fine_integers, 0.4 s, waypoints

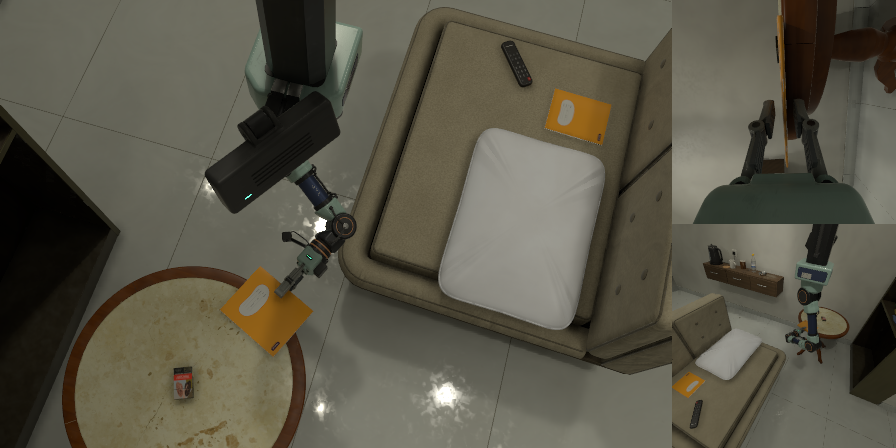R 274 -1 571, 91 -42 -4, -3 2 -100, 24. Base. Camera 619 241 2245, -32 -9 -94, -28 96 0
27367,-93,57050,-9954,15533,-14917,2400,0,0,0

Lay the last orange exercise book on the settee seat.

27615,-230,57050,-10035,15498,-14881,1997,-33,46,2
